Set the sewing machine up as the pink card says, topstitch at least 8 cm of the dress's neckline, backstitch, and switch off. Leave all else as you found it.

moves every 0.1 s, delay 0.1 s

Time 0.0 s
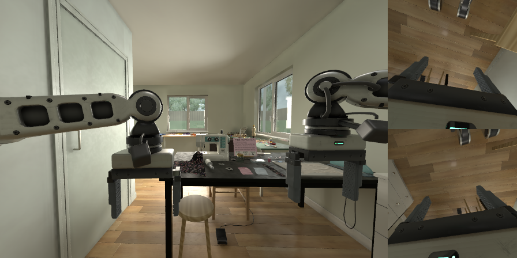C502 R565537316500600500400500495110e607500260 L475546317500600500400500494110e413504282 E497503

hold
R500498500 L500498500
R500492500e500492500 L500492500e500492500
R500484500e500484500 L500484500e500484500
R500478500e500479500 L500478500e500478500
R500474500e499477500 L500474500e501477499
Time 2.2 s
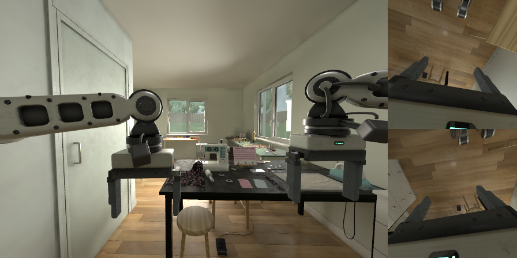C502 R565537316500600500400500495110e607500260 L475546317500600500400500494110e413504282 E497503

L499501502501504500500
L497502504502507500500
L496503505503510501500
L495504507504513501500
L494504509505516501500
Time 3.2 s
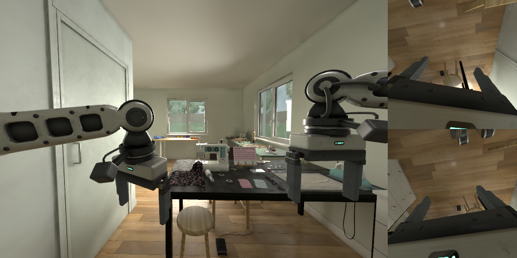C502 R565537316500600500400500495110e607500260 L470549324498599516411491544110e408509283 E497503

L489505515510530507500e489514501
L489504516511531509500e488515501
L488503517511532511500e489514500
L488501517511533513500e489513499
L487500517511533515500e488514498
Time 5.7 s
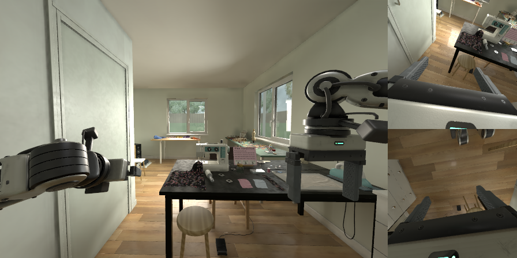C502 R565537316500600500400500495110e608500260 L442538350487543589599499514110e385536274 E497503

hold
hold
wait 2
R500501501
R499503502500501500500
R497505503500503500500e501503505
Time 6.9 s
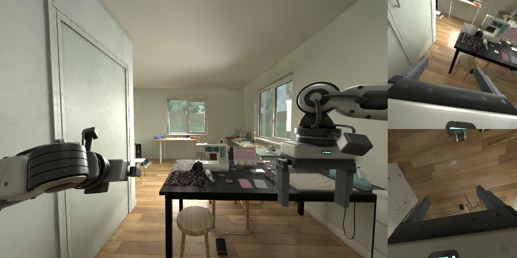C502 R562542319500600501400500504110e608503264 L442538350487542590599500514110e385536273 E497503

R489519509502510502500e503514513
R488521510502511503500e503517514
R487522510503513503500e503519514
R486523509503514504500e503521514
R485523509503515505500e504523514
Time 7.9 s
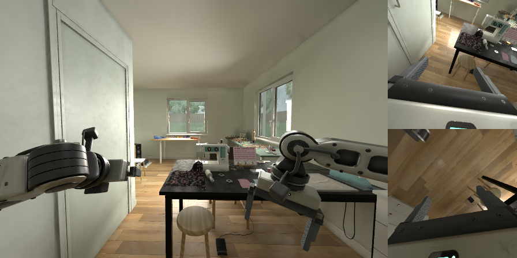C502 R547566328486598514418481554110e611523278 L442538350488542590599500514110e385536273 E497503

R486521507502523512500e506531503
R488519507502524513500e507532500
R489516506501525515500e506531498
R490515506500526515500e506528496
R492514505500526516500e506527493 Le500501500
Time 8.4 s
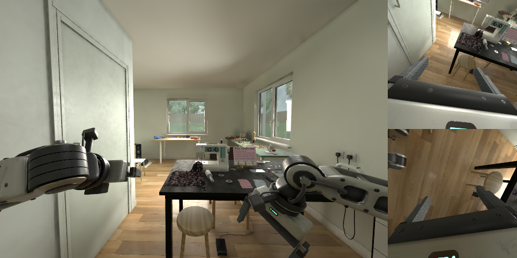C502 R540576332472592526455464582110e614540279 L442539350488542590599500514110e385537273 E497503

R495511505500526516500e507527490 Le500500500
R498509505499526517500e507526488
R499508505499526517500e505525488
R501507504499525517500e505523486
R503505504498524516500e507517485
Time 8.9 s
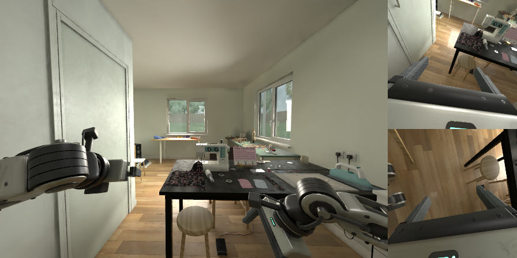C502 R538581335461583541510459591110e617554274 L442538350488542590599500514110e385537273 E497503

R505504503498524516500e507516484
R505503503499522516500e505515484
R506502502499521515500e505513484
R507500502499519515500e505511484
R507500501499518514500e505509485
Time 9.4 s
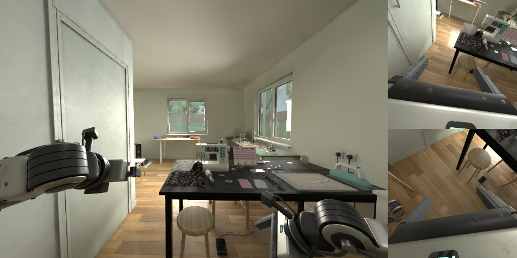C502 R541583336459572556555471578110e620562266 L442538350488542590599500514110e385536273 E497503

R508499500499516513500e504507485
R507498500500514512500e503507486
R506498500500513511500e503504488
R506498500500512510500e504501489
R505498499500510509500e503502490
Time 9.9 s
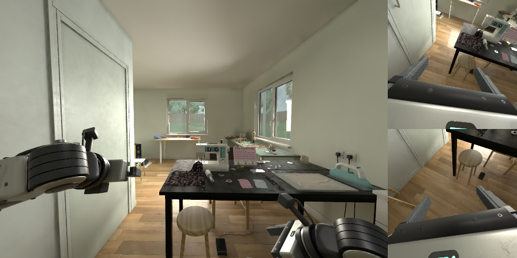C502 R545582336460563567579487560110e622566258 L442538350488542590599500514110e385537273 E497503

R504498499500508508500e502503491
R503498499500506507500e501501493
R503499499500505505500
R503499499500504504500
R502499500500503503500
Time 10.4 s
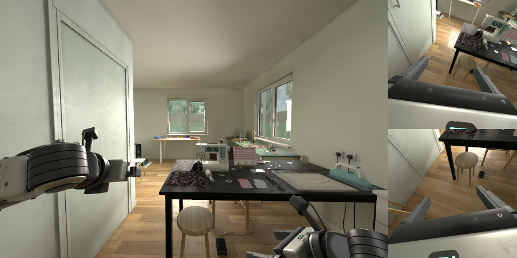C502 R547581336461558572587498549110e624566254 L442538350488542590599500514110e385536273 E497503

hold
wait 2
E502509
E509532
E518565
E526593
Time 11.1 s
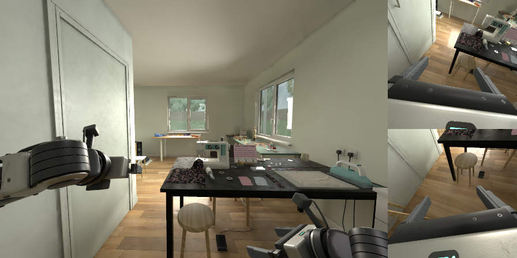C504 R548580335462557573589500546110e624565252 L443537350488542590599500513110e386536274 E497505

E529604
E526594
E518565
hold
hold
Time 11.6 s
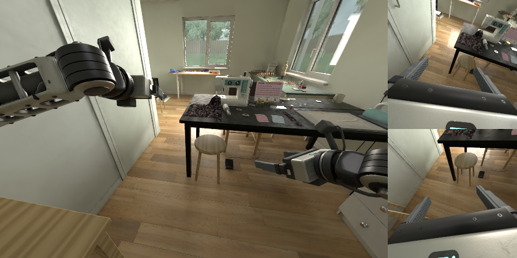C531 R561570329472557577594500535110e626555236 L459528358500542591600500500110e392526290 E505532

hold
hold
hold
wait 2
B502500497
B507500490
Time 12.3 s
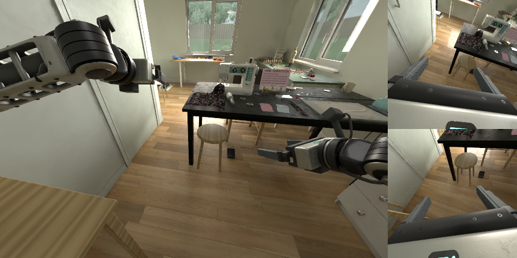C534 R563569328473557577594500533110e626554235 L461527359501542591600500498110e393525292 E506534

R500500500 B513500481
B519500472
R501500500 L501501501 B524499464
B530499456
B535498449
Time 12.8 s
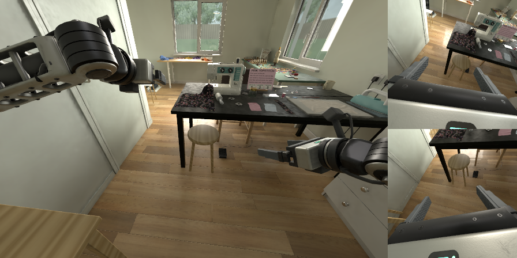C534 R563569328473557577594500533110e626554236 L461527359501542591600500498110e392525289 E506534

L501500501 B540498442
R501501500500501500500 B543497436
B547497431
B550497426
R500500500 B553496422
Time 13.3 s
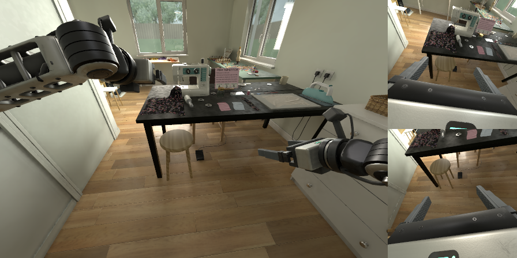C534 R563569328474557578595500532110e626554236 L461527359501542591600500498110e392525287 E506534

B554496419
L502500500 B556496417
L501500500 B557496416
B557495416
B556495417
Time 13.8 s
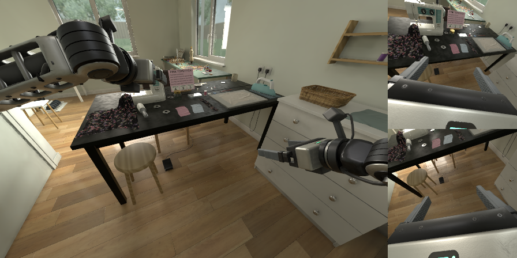C534 R563569328474557578595500532110e626554235 L461527359501542591600500498110e392525286 E506534

B555496418
B554496420
B552496424
B549497428
B545497433
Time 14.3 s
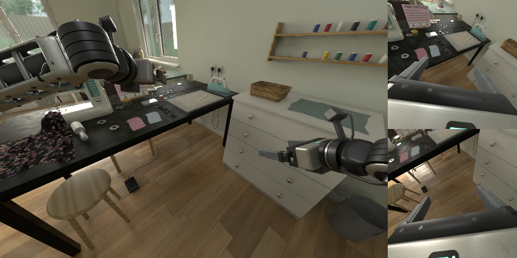C534 R563569328473557578595500532110e626554235 L461527359501542591600500499110e392525287 E506534

B541498439
B537498445
L499500499 B532499452
B527499460
B522499468
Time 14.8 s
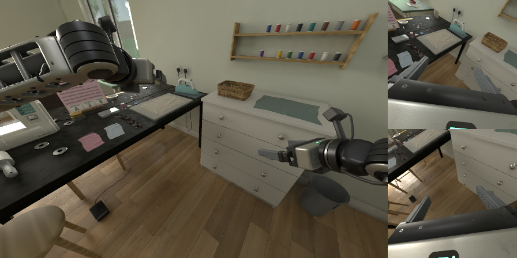C534 R563569328473557578595500532110e626554235 L461527359501542591600500499110e392525289 E506534

R499500500 B516499476
B510500485
R499499500500499500500 L498499499
R499499500 L498499499 B504500503
B509500512
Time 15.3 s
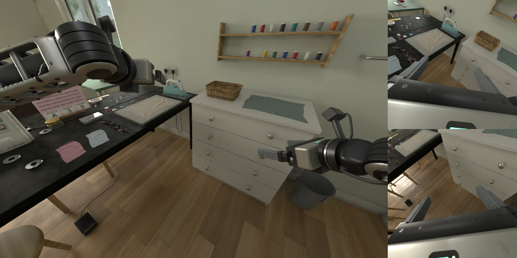C534 R563569328473557577594500533110e626554235 L461527359501542591600500499110e393525292 E506534

B516500521
B523501530
R499500501 L499501500 B530501539
B536502548
L499501501 B542502555
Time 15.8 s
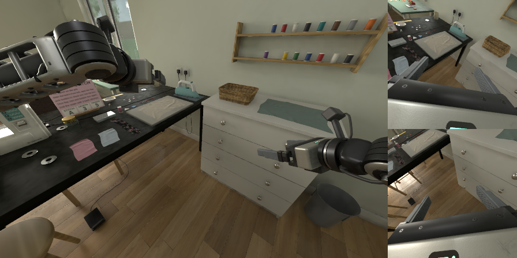C534 R563569329473557577594500533110e626554231 L461527359501542591600500498110e394525292 E506534

R499500500 B547503562
B551503568
R499500501 B555503573
L499500500500499500500 B558504577
B560505581
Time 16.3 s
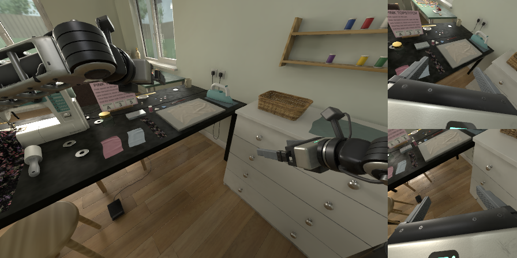C534 R562569329473557577594500533110e626555229 L460527359501542591600500499110e395525291 E506534

B561505583
B562505583
B562505583
B561505582
B560504580
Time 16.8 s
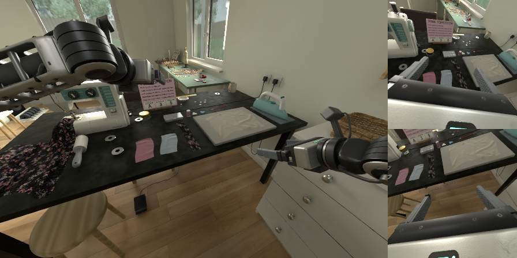C534 R562569329473557577594500533110e626555228 L460527358501542591600500499110e395525291 E506534

B557504577
B554504573
B550503567
B545502561
B540502554
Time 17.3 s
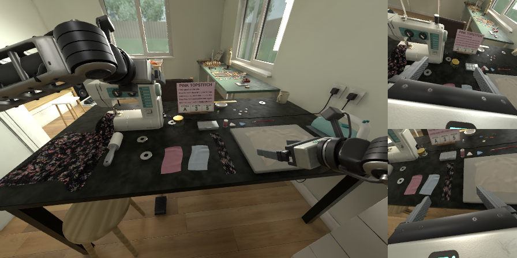C534 R562569329473558577594500533110e626555230 L460527359501542591600500499110e395525291 E506534

B535502546
R500500499 L500500500 B529501538
B522500529
B515500520
R501499499 L501499499 B508500511
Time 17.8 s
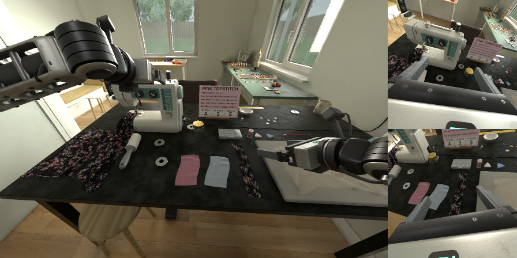C534 R563569328473557577594500533110e626555234 L460527359501542591600500499110e394525292 E506534

L501499500500501500500
L501499499
R500500499
hold
hold
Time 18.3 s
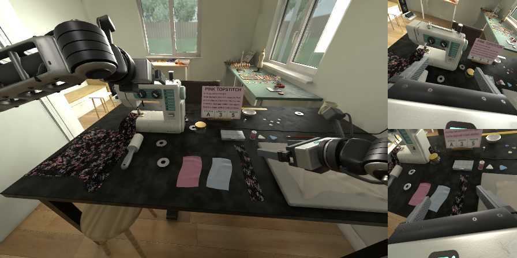C534 R563569328473557577594500533110e626554235 L461527359502542591600500498110e393525292 E506534

hold
B504500498
B516500492
B533500484
B546499478
L501502503 B551499475
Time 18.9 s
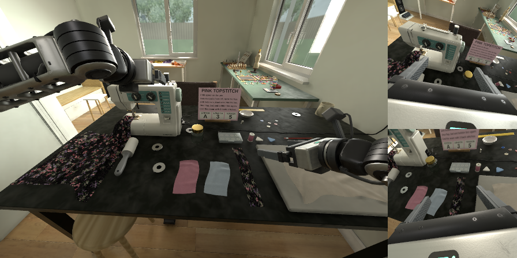C534 R563569328473557577594500533110e626554234 L461526359502542591600500498110e392525289 E506534

R501500500 B548499477
B538499482
L499499499 B522499489
B510500499
R499499498 B514500510
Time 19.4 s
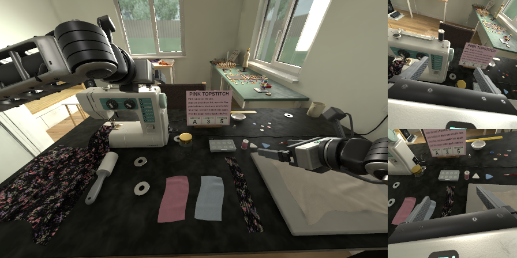C534 R563569328473557577594500533110e626554234 L461527359501543590600500498110e393525291 E506534

B530501521
B545501528
L500503503 B552501531
B549501529
R499499500 B539501524
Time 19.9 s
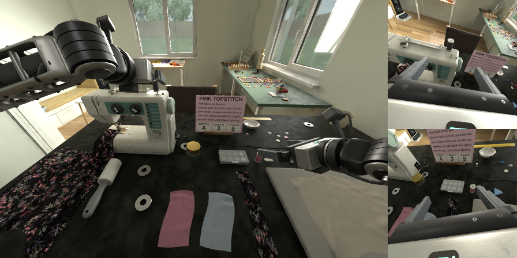C534 R563569328473557577594500533110e626554231 L461527359501542591600500498110e394525290 E506534

B523501515
R500499498
hold
hold
hold
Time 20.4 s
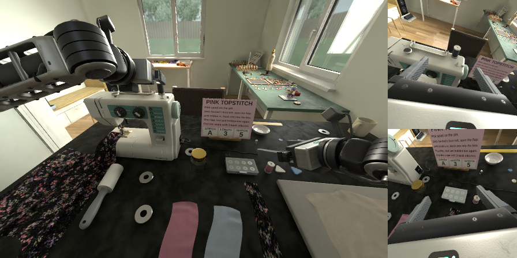C534 R563569328473557577594500533110e626555236 L461527359502542591600500498110e393525292 E506534

hold
hold
R511517502501499500460 L504508520499498500460
R522534505502498501460 L509516540498497500460
R529543507503497501465 L512520550498497500460
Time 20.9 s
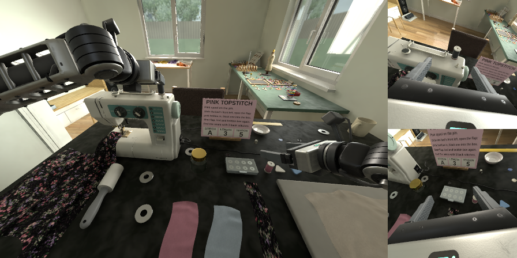C534 R566574329472557578594500534080e627553233 L462529364500543590600500500080e395525293 E506534

R528542506503497501500 L510517546498497500480
R527541505503497501500 L506511529
R527541506503497501500 L503504510500499500500
R525538505503497501500
R522535505502497502500 L499499500
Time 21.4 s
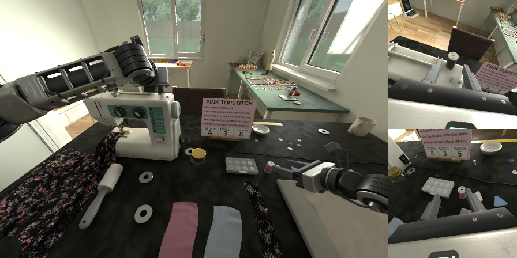C534 R580596332466552579592500539060e628548226 L465535379497545589600500504050e404528301 E506534

R517525504
R509511503501500500500
R502502500
hold
hold
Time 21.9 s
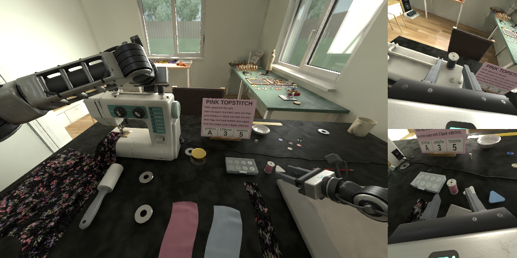C534 R586604333464550579591500541060e628549227 L465535379497545589600500504050e404528301 E506534

hold
R496507510 L500503506
R492513520500500499500 L500507512
R490515524 L500510516
R491512521 L500509516
R491511518 L500508515
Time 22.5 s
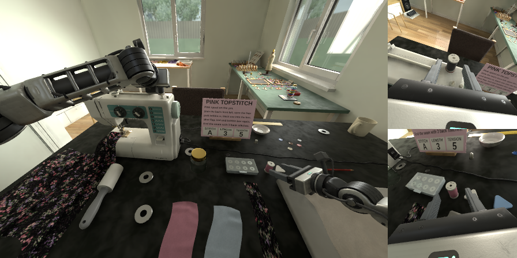C534 R583609340465550579591500541060e625559231 L465537383496545589600500504050e405529301 E506534

R493510516 L500507514
R496507510e496506510 L500504509
Re500499505 L500502503
R501499500500500500500
R500500499 L500500500499500500500
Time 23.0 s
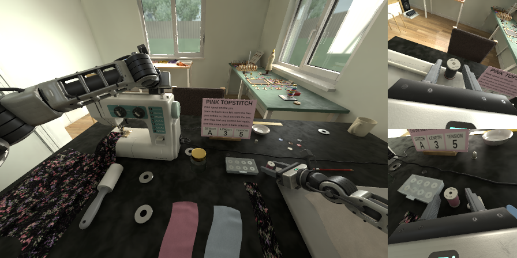C534 R580613346465550579591500541060e622566237 L465540389497545589600500504050e407530303 E506534

hold
hold
R500500500500500500461 L500500500500500500471
hold
hold
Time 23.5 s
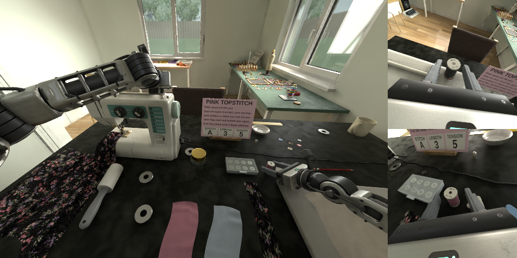C534 R580613346465550579591500541045e622565237 L465540389497546589600500504038e407530303 E506534

hold
hold
R500500500500500500494 L499500500500500500495
R500497500 L499498500
R500481500 L500490500
R499464500 L500481500501500500500
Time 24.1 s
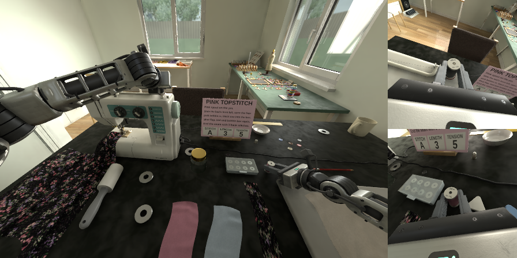C534 R580612346465550579591500541025e622565237 L465539389497546589600500504025e407530303 E506534

R494455502500499500500 L500476499
R488454504500498501500 L499476499
R477454506500497501500 L500471496
R467453508500496500500 L500469489
R460452510500496500500 L500479470
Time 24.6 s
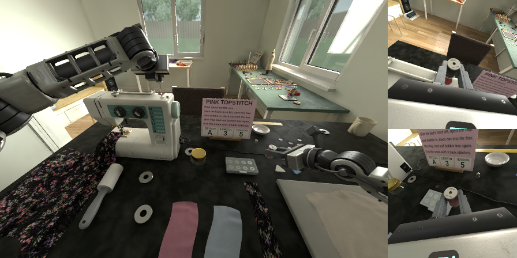C534 R573588348462550578590500544025e624560238 L465526388497545589600500504025e408525303 E506534

R457453511500495500500 L500495452e482494488
R456453512501495500500 L499504443e479497486
R456452512501495500500 L499506441e482498487
R456453511500495500500 L500510445e486498489
R456453511500495500500 L501515451e490501492
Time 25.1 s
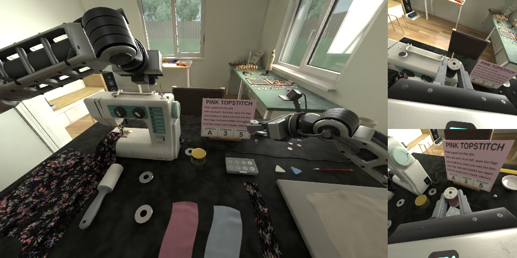C534 R550563354455550574586500552025e616563257 L465524362497545589600500504025e401522297 E506534

R456453511500495500500 L501525461
R456453512500494500500 L501536470
R456453512500495501500 L501547482
R456455512500495501500 L503554490
R456460513500496500500 L503558494
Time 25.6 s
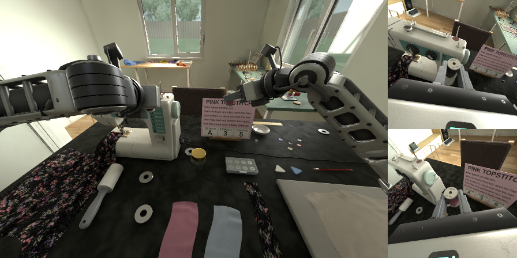C534 R527538360448550569580501560025e601555282 L465541346497545589600500504025e396527295 E506534

R455466514501496500500 L503559494
R454473516501497500500 L503559495500500500500
R454479517 L503559495
R453485519500499500500 L503559495
R452491520 L503559495e506527499
